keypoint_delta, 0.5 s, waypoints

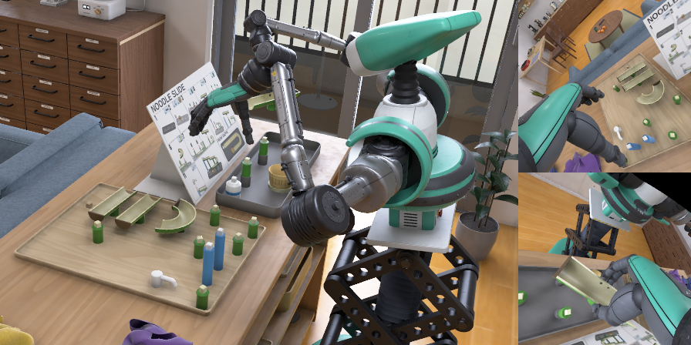R 106 736 1849, -2 100 0, 61 1 -79, 33, tips 16 22 124, 24 70 125, 6 70 125, -10 43 56, -22 41 51. L -23 620 1325, 0 100 0, 94 0 -33, 96, tips 15 12 123, 21 -106 124, 4 -106 125, -13 -107 122, -28 -104 102. Base. Camera 975, 4 47 88, 100 -9 0

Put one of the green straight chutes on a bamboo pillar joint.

R570561488500501475506501529t502526492i498485496m500486495r500499500l500500500 L500499501
